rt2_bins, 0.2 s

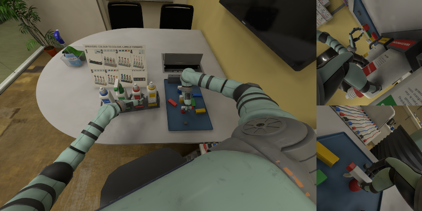R 361 -360 65, 0 0 -100, -93 38 0, 15, tips 13 25 105, 20 53 105, 5 53 106. L 527 -91 125, 83 -50 -24, 52 85 0, 50, tips 12 -8 105, 17 -71 105, 3 -71 105. Base. Head -24 53. Camera 103 -32 650, 49 -24 -84, -40 -92 3

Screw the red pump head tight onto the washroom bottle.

0 128 128 128 128 128 128 251 129 132 127 127 128 128 128 127 127 128 128 128 128 128 128 145 128 128 128 128 128 128 128 128 128 128 128 128 128 128
